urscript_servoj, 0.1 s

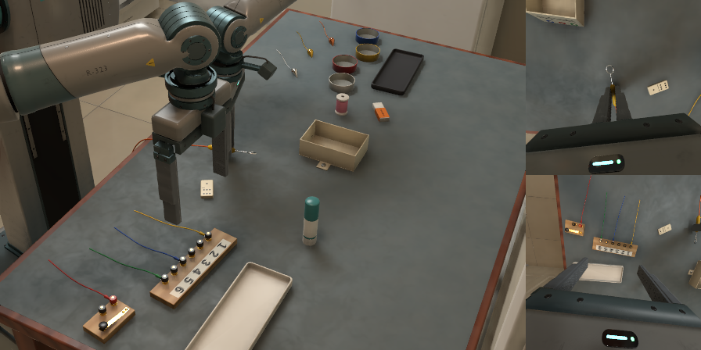R joints 104 37 -90 93 101 -97 49, 639 -218 966, 0 0 -100, -11 99 0, 118. L joints 98 24 -104 122 91 -77 122, 470 56 810, 0 0 -100, 42 -91 0, 10. Torso joints 577. Camera 1187 -805 1653, -45 63 -63, 80 60 1
servoj([1.8120, 0.6531, -1.5787, 1.6165, 1.7624, -1.6983, 0.8603]) # right
rq_move(20) # right
servoj([1.7136, 0.4260, -1.8066, 2.1263, 1.5880, -1.3522, 2.1208]) # left
rq_move(235) # left
set_torso([0.577])

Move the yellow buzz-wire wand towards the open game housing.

servoj([1.8084, 0.6703, -1.5605, 1.8360, 1.7865, -1.6724, 0.8921]) # right
rq_move(23) # right
servoj([1.7229, 0.5206, -1.8147, 2.1196, 1.5967, -1.3592, 2.1680]) # left
rq_move(240) # left
